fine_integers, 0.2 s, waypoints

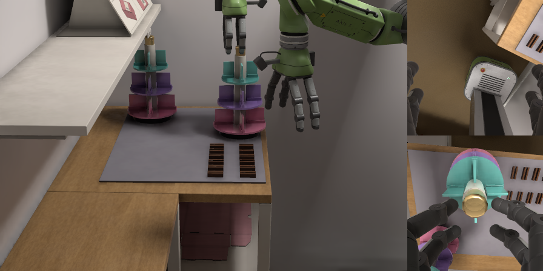R 509 -163 266, -1 0 -100, 0 100 0, 38, tips 19 -27 146, 18 27 147, -18 26 147, -18 -26 147. L 431 301 232, 0 0 -100, 30 -95 0, 126, tips 18 74 147, 18 -74 147, -18 -74 147, -18 74 147. Base. Camera 694 1625 721, -5 -93 -37, -100 6 -1
50861,-16328,26589,-4,-31337,-3,3759,1858,-2664,14637,1842,2695,14687,-1842,2589,14662,-1842,-2593,14665,43089,30090,23198,31024,4785,-29,12610,1842,7400,14657,1842,-7408,14653,-1842,-7408,14654,-1842,7408,14653,0,0,0

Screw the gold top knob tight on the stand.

50104,-14914,26549,14203,-28003,-10,3778,1858,-2637,14575,1842,2676,14710,-1842,2520,14676,-1842,-2625,14672,43084,30047,23175,31072,4754,29,12610,1842,7402,14657,1842,-7409,14653,-1842,-7408,14653,-1842,7410,14653,-14,36,-6
